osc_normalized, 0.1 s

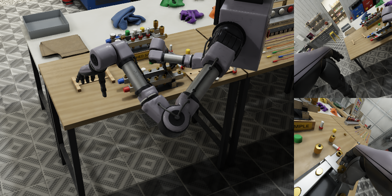R 429 -354 94, 1 -1 -100, -50 -87 0, 25, tips 15 26 124, 22 66 126, 5 66 125, -12 42 56, -28 40 51. L 481 400 458, 0 0 -100, -82 57 0, 96, tips 15 12 123, 26 -105 124, 5 -106 125, -16 -106 122, -40 -102 103. Base. Camera -135 1454 1335, 29 -74 -61, -93 -36 -1

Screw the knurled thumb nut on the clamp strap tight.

[0.000, 0.000, 0.000, 0.000, 0.000, 0.291, 0.47, -0.004, -0.010, 0.001, 0.001, 0.007, 0.000, 0.000, 0.007, 0.001, 0.000, 0.000, 0.000, 0.000, 0.000, 0.000, 0.000, 0.000, 0.000, 0.000, 0.000, 0.000, -1.00, 0.000, 0.000, 0.000, 0.000, 0.000, 0.000, 0.000, 0.000, 0.000, 0.000, 0.000, 0.000, 0.000, 0.000, 0.000, 0.000, 0.000, 0.000]
